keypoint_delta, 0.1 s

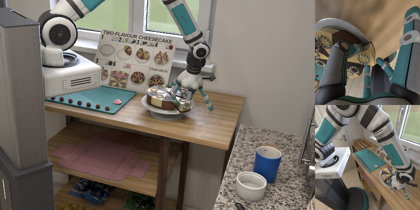R 153 624 1452, -13 98 17, -58 6 -81, 52, tips 0 -34 146, 108 -35 133, 19 27 146, -20 28 147, -109 -35 133. Base. Camera 727, 2 41 91, 100 -6 0

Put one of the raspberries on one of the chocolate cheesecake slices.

R506486491498499496503499504t500500500i503499497m500500500r501500500l497499497 B500500500
